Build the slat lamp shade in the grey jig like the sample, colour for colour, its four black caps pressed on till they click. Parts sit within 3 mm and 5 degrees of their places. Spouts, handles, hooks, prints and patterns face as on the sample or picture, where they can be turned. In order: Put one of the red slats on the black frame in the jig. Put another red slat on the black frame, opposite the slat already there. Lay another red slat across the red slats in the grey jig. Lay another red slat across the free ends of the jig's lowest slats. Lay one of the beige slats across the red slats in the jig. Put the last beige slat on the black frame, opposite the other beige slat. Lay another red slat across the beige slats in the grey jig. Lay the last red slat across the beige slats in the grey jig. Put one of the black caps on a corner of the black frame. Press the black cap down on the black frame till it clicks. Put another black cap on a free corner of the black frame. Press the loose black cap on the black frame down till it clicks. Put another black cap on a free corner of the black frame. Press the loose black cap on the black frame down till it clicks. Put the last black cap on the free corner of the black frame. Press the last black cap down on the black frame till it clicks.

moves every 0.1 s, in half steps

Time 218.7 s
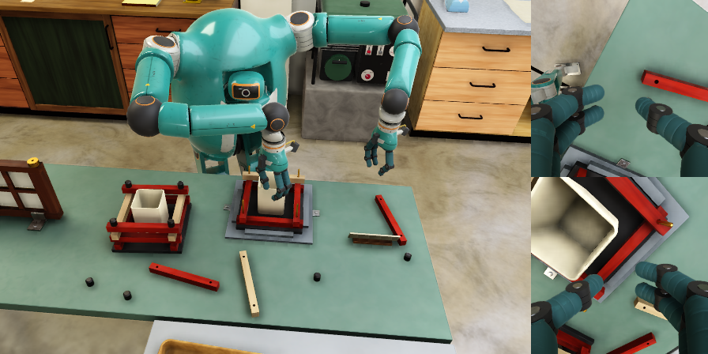C541 R508701466500600499567499426030t500476645i512523647m488523647e434638461 L592710506498600502543502410030t500524646i512478646m488477647e611630575

R464506432500462500500 L506514484500462498500
R464502432500462500500 L506512484500462500500
R466502432500462500500 L506510484500464500500
R466504436500462500500 L506510484498464498500
R468508438500462500500 L504512484498464498500
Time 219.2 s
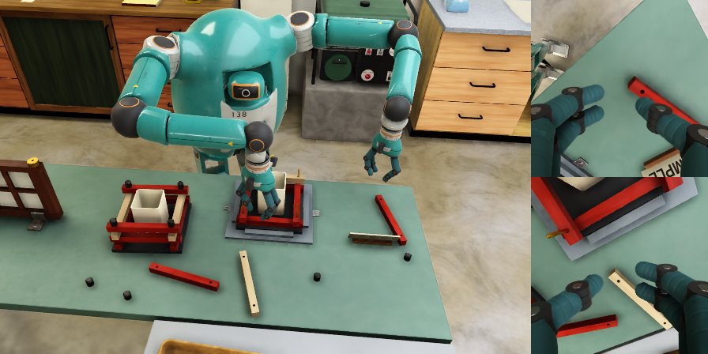C541 R500702449500600499587500451030t500476645i512523647m488523647e425639461 L593713502498600501569502428030t500524646i512478646m488477647e610633571

R472516444500464500500e482500500 L504512484500464500500
R474522450500464500500 L506512484500462500500
R478528456498462500500 L506512484500462498500
R482536462498462498500 L506512484500464498500
R484544470500462500500 L506512484500464498500
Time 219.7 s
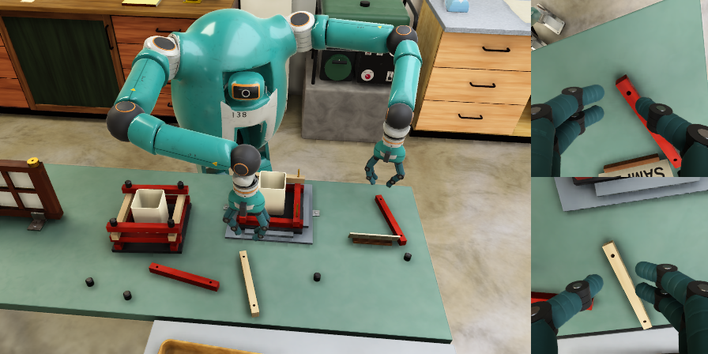C541 R493710435500600500599500488030t500476645i512523647m488523647e422641461 L595717497499600500591501459030t500524646i512478646m488477647e609635567

R488552478500462500500 L504512484500464500500
R492554482500464500500 L506512484500464500500
R494552488500470500500 L506512484500464498500
R496544494500476500500 L504512484500464498500e492500484
R498532498498482500500 L506512484500464498500
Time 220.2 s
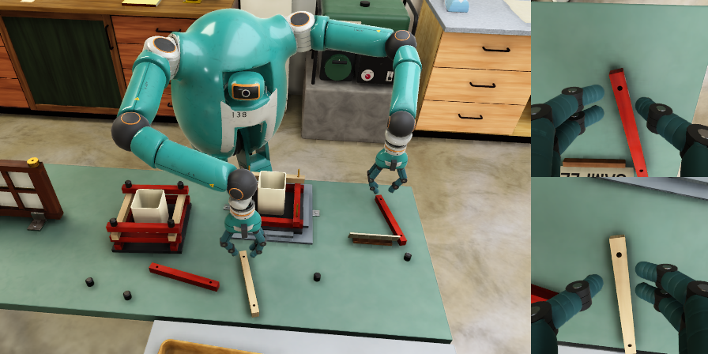C541 R491723431500600500599500516030t500476645i512523647m488523647e423649461 L597720493500600500600500493030t500524646i512478646m488477647e607637563

R500518500498490500500 L504510484500464500500
R500510502 L504510488500468500500
L504508490500476500500
L502506494500484500500
L502504496500490500500
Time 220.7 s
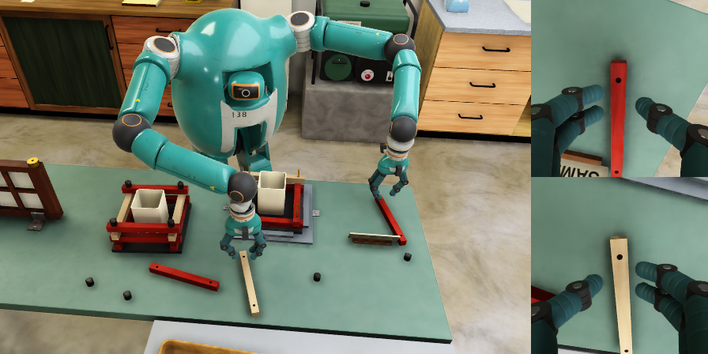C541 R491725432500600500598500519030t500476645i512523647m488523647e424650461 L597722490500600500599500516030t500524646i512478646m488477647e606639560

L500500498
hold
hold
R500510502500498500500
R502520504
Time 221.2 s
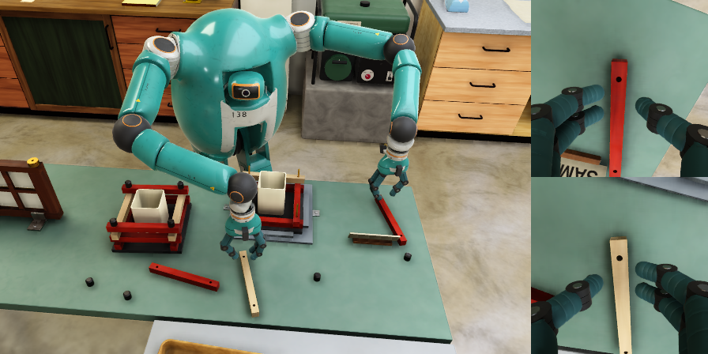C541 R491727432500600500598500520030t500476645i512523647m488523647e424650461 L597722490500600500599500517030t500524646i512478646m488477647e606639559

R502532504502498500500
R502538502t500504500i500496500m500495500
R500536502t500511500i500489500m500494500
R500526500m500494500
R500514500t500505500i500495500m500494500
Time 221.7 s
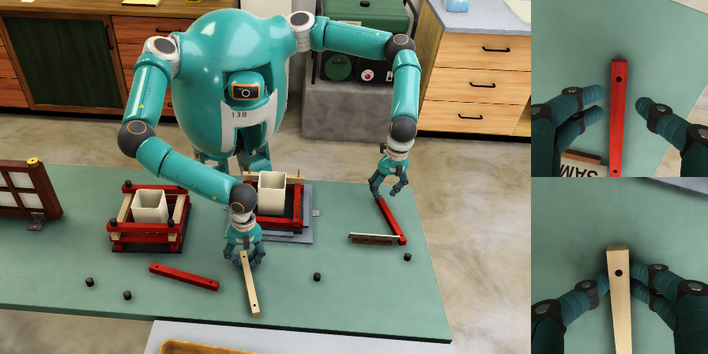C541 R491734432500600500598500521016t500484646i512516647m488517647e425655462 L597722490500600500599500517030t500524646i512478646m488477647e606639559

Rt500501500m500499500
Rt500510496i500492497m500493497
Rt500518492i500485494m500487494
Rt500521490i500483493m500485493e500494498
R500492502m500486494
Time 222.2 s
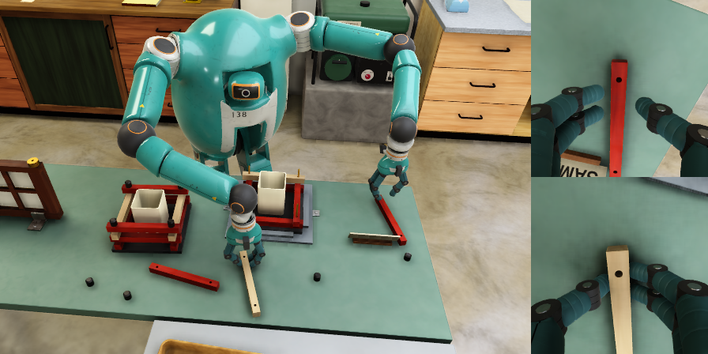C541 R491734433500600500598500521013t500485645i512515646m488515646e425655462 L597722490500600500599500517030t500524646i512478646m488477647e606639559

R500478502i500483493m500485494
R500460500498496500500t500521490
R500452504500492500500
R500460512500486500500
R502470518500478500500
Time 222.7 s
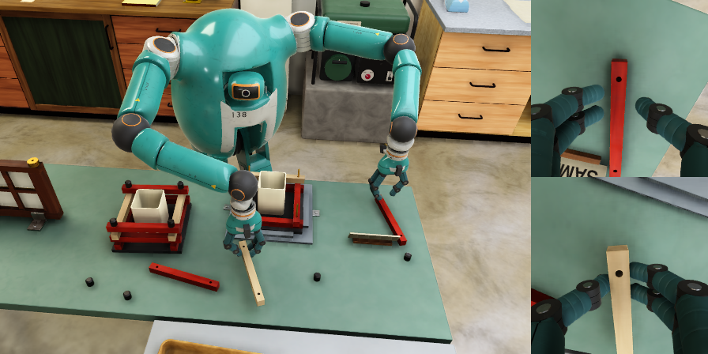C541 R491725434500600500596500529013t500485645i512515646m488515646e423650461 L597722490500600500599500517030t500524646i512478646m488477647e606639559

R502474522500470500500
R502474526500464500500
R502472528500462500500
R502470530502462500500
R502472530502462500500
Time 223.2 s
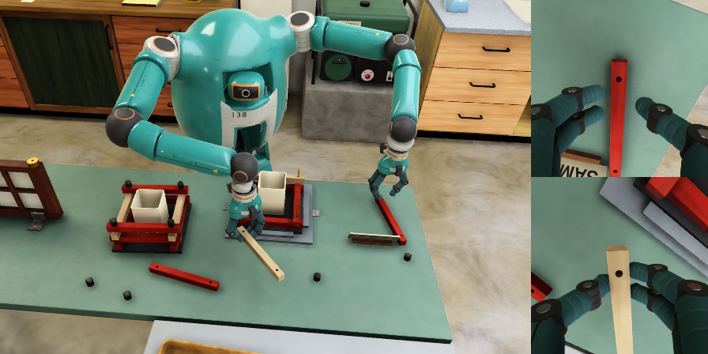C541 R492717442500600500581500559013t500485645i512515646m488515646e420646461 L597722490500600500599500517030t500524646i512478646m488477647e606639559

R502472528500462500500e494478500
R502472528500462500500
R502472528500462500500
R502474528500464500500
R502472528500464500500
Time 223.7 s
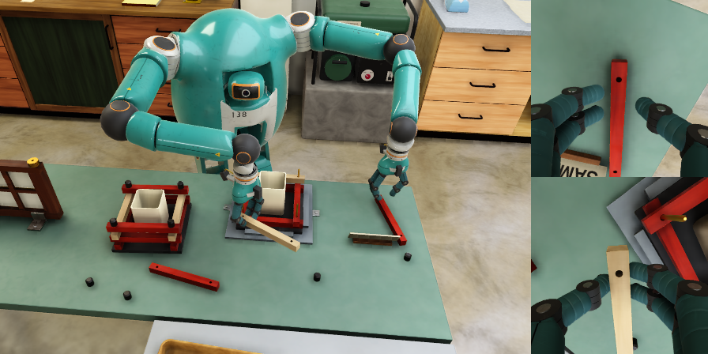C541 R492710449500600500555500583013t500485645i512515646m488515646e419641461 L597722490500600500599500517030t500524646i512478646m488477647e606639559

R502472528502462500500
R502472528502462500500
R502470530500462500500
R502472528500464500500
R502476526500466500500
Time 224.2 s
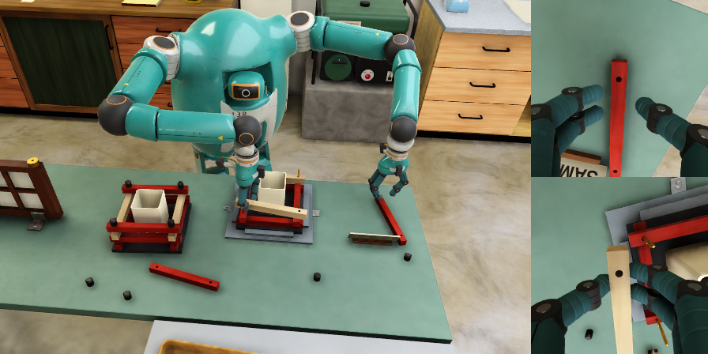C541 R493702457500600500523500597013t500485645i512515646m488515646e418637461 L597722490500600500599500517030t500524646i512478646m488477647e606639559

R500480522500472500500
R500484514500480500500
R502490508502488500500e502488500
R502496504
R500498500500498500500
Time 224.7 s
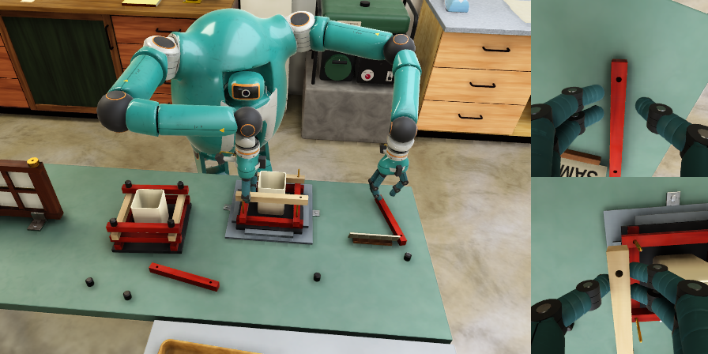C541 R493699460499600501509499600013t500485645i512515646m488515646e418635461 L597722490500600500599500517030t500524646i512478646m488477647e606639559

hold
R500500500
R500502502
R500504508
R498506516
R496512526500502500500
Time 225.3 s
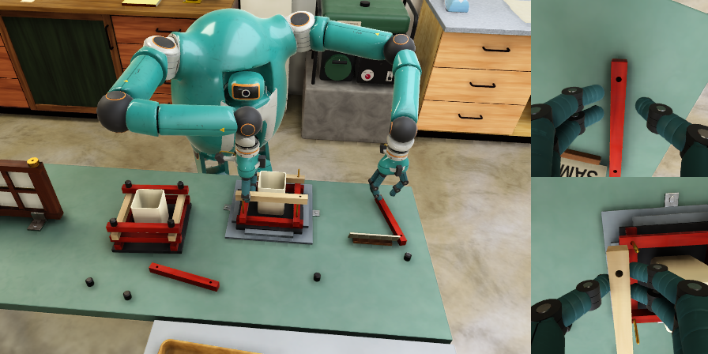C541 R493700462499600501509499600013t500485645i512515646m488515646e418635461 L597722490500600500599500517030t500524646i512478646m488477647e606639559

R494520532
R496524524
R498526512502500500500
R500522502
R502516500
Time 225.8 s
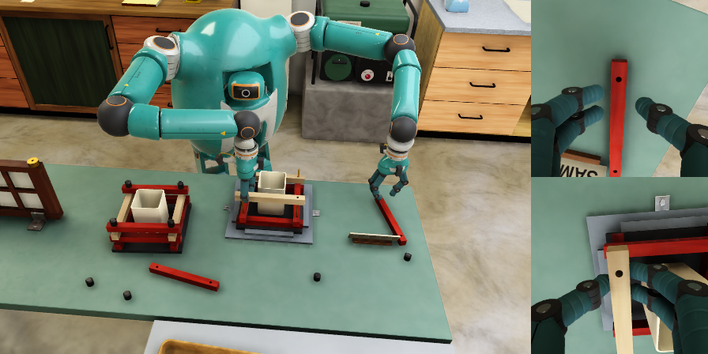C541 R492706467499600501510499600013t500485645i512515646m488515646e418638461 L597722490500600500599500517030t500524646i512478646m488477647e606639559

R500512500
R500512500
R500512500
R500510500
hold
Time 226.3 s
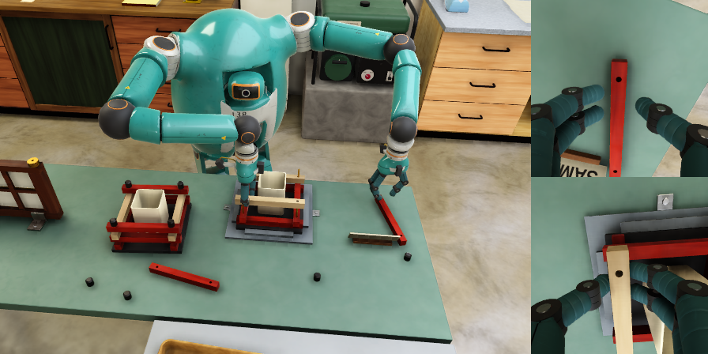C541 R492709467499600501510499600013t500485645i512515646m488515646e418640461 L597722490500600500599500517030t500524646i512478646m488477647e606639559

hold
R500500500
hold
R500502500
R500508500
R500518500
R500530498
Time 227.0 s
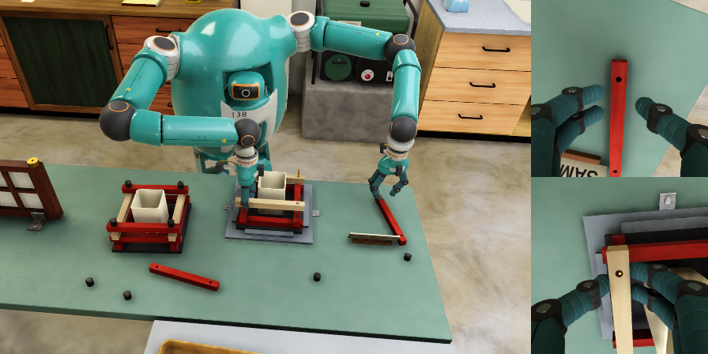C541 R492712467499600501510499600013t500485645i512515646m488515646e418641461 L597722490500600500599500517030t500524646i512478646m488477647e606639559

R500538498500500502500
R500534498
R500526498t500515493i500486495m500489496
R500516498t500505498i500495499m500496499
R500510500t500499500i500501500m500501500
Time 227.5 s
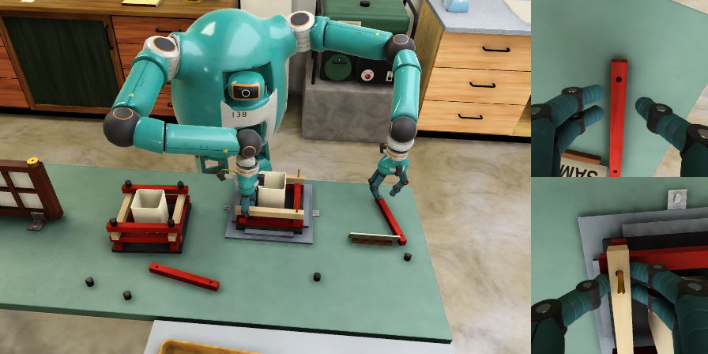C541 R492719467499600501510499600014t500485645i512515647m488516647e419646461 L597722490500600500599500517030t500524646i512478646m488477647e606639559

R500504500t500498500i500502500m500502500
Rt500497500i500503500m500503500
Rt500496500i500504500m500504500
Rt500494500i500506500m500505500
Rt500495500
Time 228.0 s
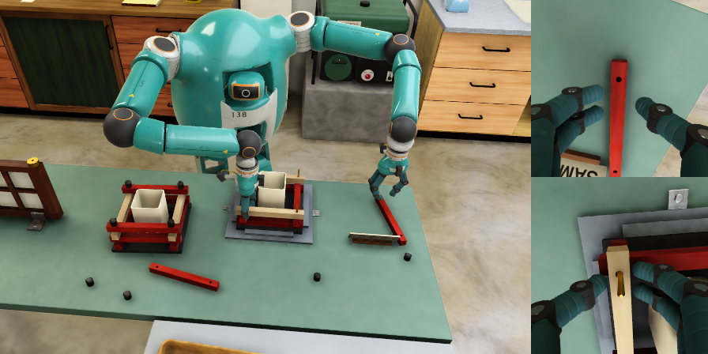C541 R492719467499600501510499600026t500479645i512521647m488521647e419646461 L597722490500600500599500517030t500524646i512478646m488477647e606639559

hold
R500494500i500501500
R500482500
R500462500t500499500
R500440500
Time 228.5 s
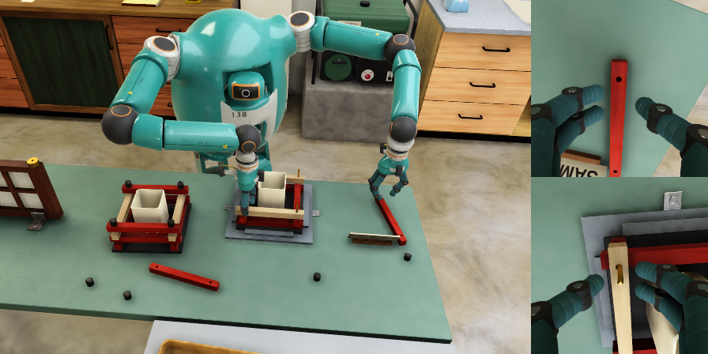C541 R492713466499600501510499600030t500476645i512523647m488523647e419644461 L597722490500600500599500517030t500524646i512478646m488477647e606639559

R494436496e490458500
R484444490
R466464476500502500500
R444484460500506500500
R426496446500506500500
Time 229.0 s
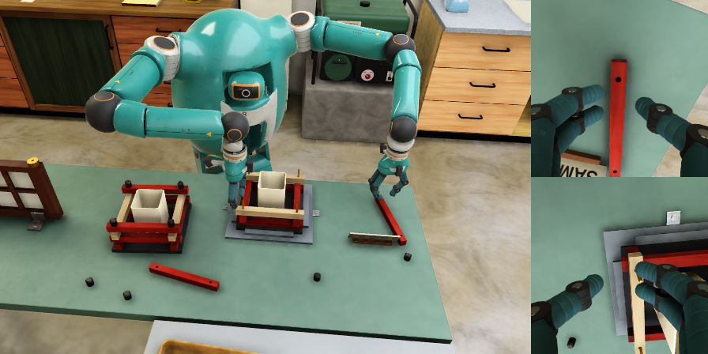C541 R483703460499600501512499599030t500476645i512523647m488523647e411636462 L597722490500600500599500517030t500524646i512478646m488477647e606639559

R416500439500506500500
R416500437500508498500
R416498437500508500500
R414498435498508500500e442484526
R414502437498508500500e448484526
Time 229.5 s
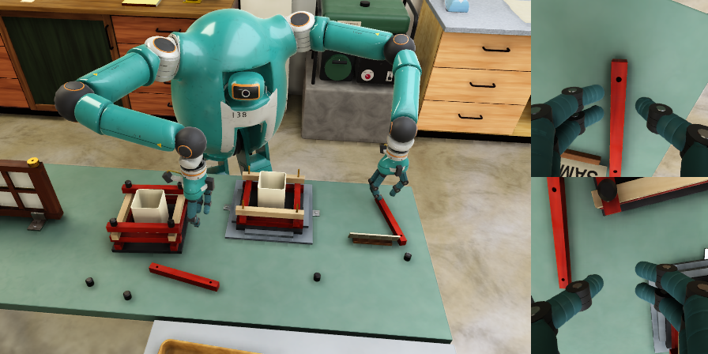C541 R459703442499600501519499598030t500476645i512523647m488523647e392633469 L597722490500600500599500517030t500524646i512478646m488477647e606639559

R416510437500508500500e456494524
R416520437500508500500e464500522
R424538444498508500500
R432558450498510500500
R448570462498510500500
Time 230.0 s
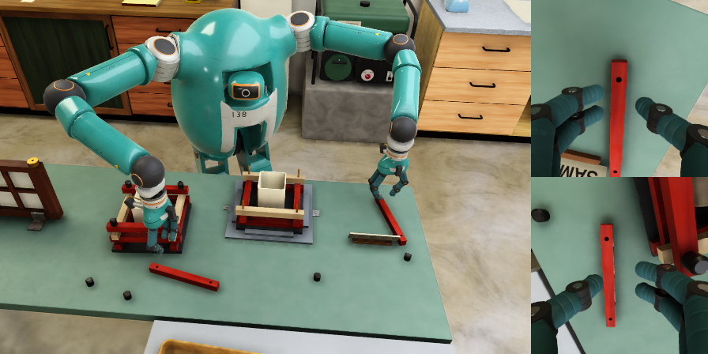C541 R439713427500600501527499596030t500476645i512523647m488523647e383635473 L597722490500600500599500517030t500524646i512478646m488477647e606639559

R470572476498508500500
R486560488498506500500
R496542496
R500522500
hold
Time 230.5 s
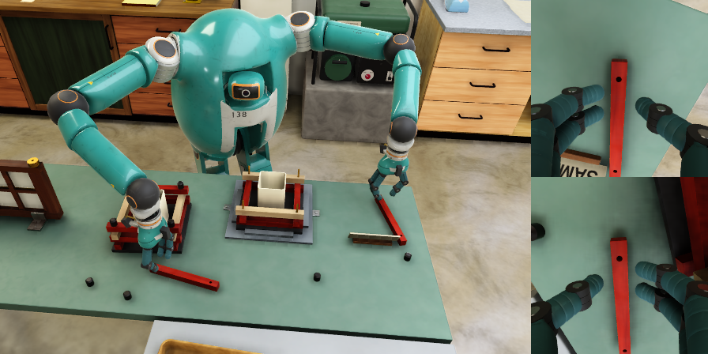C541 R436725425500600500530500595030t500476645i512523647m488523647e384641473 L597722490500600500599500517030t500524646i512478646m488477647e606639559

R500500500
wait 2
R500506500
R500516502
R500530502
R498540500502502500500i500499500m500499500
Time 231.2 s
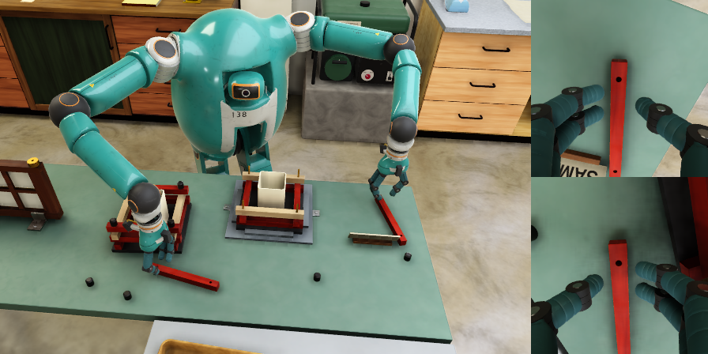C541 R436730425500600500531500595030t500476645i512523647m488523647e384643473 L597722490500600500599500517030t500524646i512478646m488477647e606639559

R498538500t500509500i500490500m500490500
R500530500t500503499i500497499m500497499
R500518500t500513495i500489496m500489496
R500508500t500504501i500494500m500495500
Rt500496502i500497501m500501501
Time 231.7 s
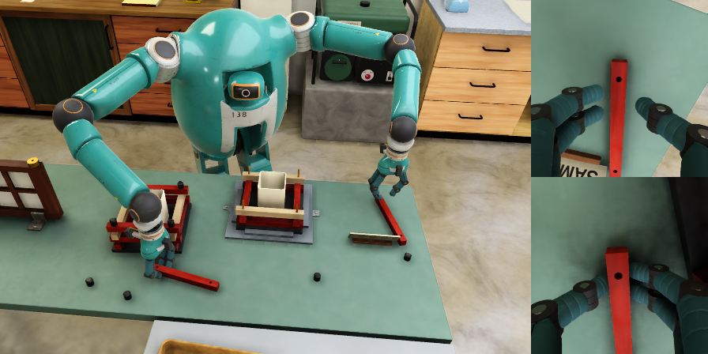C541 R436735425500600500531500595015t500483645i512515646m488516646e385646472 L597722490500600500599500517030t500524646i512478646m488477647e606639559

Rt500505498i500496498m500496498
Rt500518491i500488494m500487494
R500496500t500527485i500482491m500481491
R502484500
R502470500498496500500t500525487i500480492m500480492e496478500
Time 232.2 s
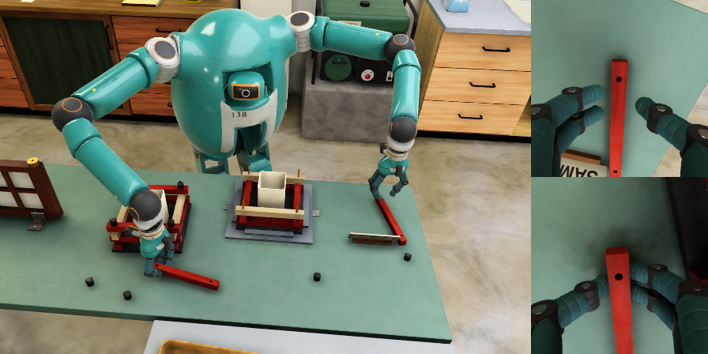C541 R436734425500600501531499595012t500485643i512514645m488514645e385646472 L597722490500600500599500517030t500524646i512478646m488477647e606639559

R500462500500492500500i500480491
R500452500500486500500
R500442500500476500500m500479491
R502436502500470500500
R504436506500466500500
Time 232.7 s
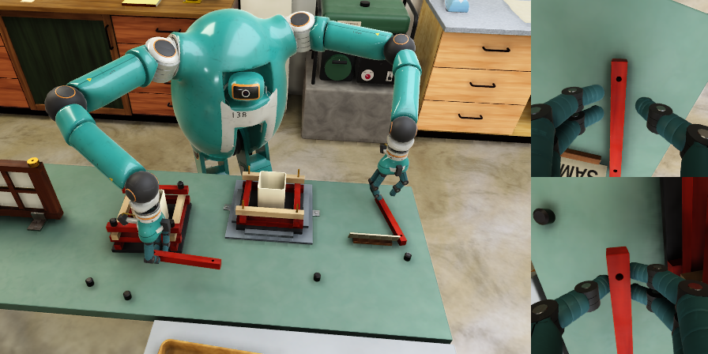C541 R436718425500600500511500599012t500485643i512514645m488514646e383638473 L597722490500600500599500517030t500524646i512478646m488477647e606639559

R508438508500464500500
R514444510502464500500
R520452514502464500500
R526458520500464500500
R530466524500464500500
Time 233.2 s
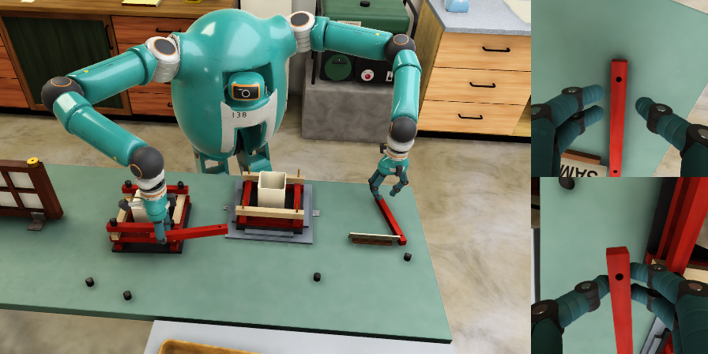C541 R441705429499600500477500597012t500485643i512514645m488514646e382633474 L597722490500600500599500517030t500524646i512478646m488477647e606639559

R536472528500464498500e510486496
R544478532502464498500e514488492
R548484534502464500500
R552494540500464500500
R556494540500464500500
